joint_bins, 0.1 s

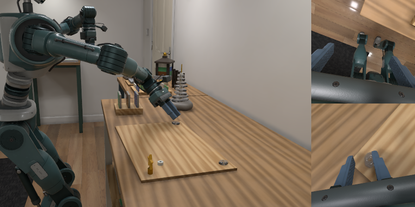R joints 77 49 -100 99 -146 84 109, 550 -345 44, 49 -51 -71, -72 -69 0, 35. L joints 102 51 -76 131 -69 102 -97, 309 170 250, 0 0 -100, 0 -100 0, 110. Torso joints 414. Base. Camera 19 -1359 387, 39 89 -25, 92 -39 2

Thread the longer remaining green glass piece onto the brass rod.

127 129 128 128 127 127 128 81 128 128 128 128 128 128 128 255 128 128 128 128
